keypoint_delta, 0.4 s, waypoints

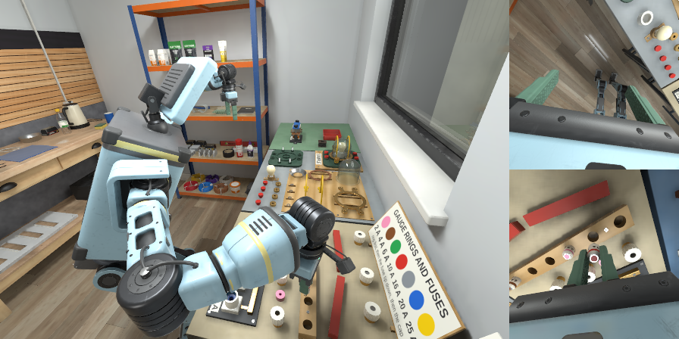R 98 523 368, 0 100 0, -51 0 -86, 19. L -137 304 1190, 0 100 0, 37 0 -93, 110. Base. Camera 1461, -3 47 88, 100 6 0

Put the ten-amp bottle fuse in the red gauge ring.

R377468593490500483509500515 B500500500
